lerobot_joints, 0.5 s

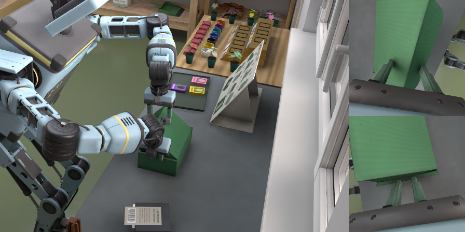R joints 118 40 -100 95 103 -58 -40, 546 -124 84, 2 43 -90, 100 -1 1, 24. L joints 129 16 -100 94 94 -81 -13, 509 25 147, 7 0 -100, -100 2 -7, 64. Torso joints 358. Base. Camera 862 -1343 1108, -18 81 -55, 96 26 8
{"right_j1.pos": 118.2, "right_j2.pos": 40.1, "right_j3.pos": -99.7, "right_j4.pos": 94.9, "right_j5.pos": 103.0, "right_j6.pos": -58.0, "right_j7.pos": -40.2, "right_grip.pos": 22, "left_j1.pos": 129.3, "left_j2.pos": 16.0, "left_j3.pos": -99.8, "left_j4.pos": 94.4, "left_j5.pos": 93.8, "left_j6.pos": -81.2, "left_j7.pos": -13.1, "left_grip.pos": 58, "t1.pos": 357.6, "forward.pos": 0.0, "left.pos": 0.0, "turn_left.pos": 0.0}

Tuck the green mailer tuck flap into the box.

{"right_j1.pos": 118.1, "right_j2.pos": 40.0, "right_j3.pos": -100.0, "right_j4.pos": 94.9, "right_j5.pos": 102.8, "right_j6.pos": -57.9, "right_j7.pos": -40.1, "right_grip.pos": 22, "left_j1.pos": 130.9, "left_j2.pos": 17.1, "left_j3.pos": -104.2, "left_j4.pos": 105.7, "left_j5.pos": 75.8, "left_j6.pos": -76.4, "left_j7.pos": 0.6, "left_grip.pos": 45, "t1.pos": 357.6, "forward.pos": 0.0, "left.pos": 0.1, "turn_left.pos": 0.0}
